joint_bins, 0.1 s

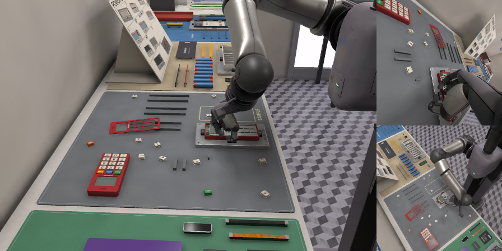R joints 112 -2 70 102 98 96 -28, 372 82 44, -13 4 -99, 55 -83 -11, 7, tips 15 25 91, 15 53 92, 6 36 62, -8 34 56. Torso joints 725. Base. Camera 417 764 473, 5 -86 -50, -100 -6 -1

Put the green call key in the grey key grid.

129 124 128 128 114 119 108 24 128 128 128 128 128 128 128 128 128 128 128 128 128 128 128 128
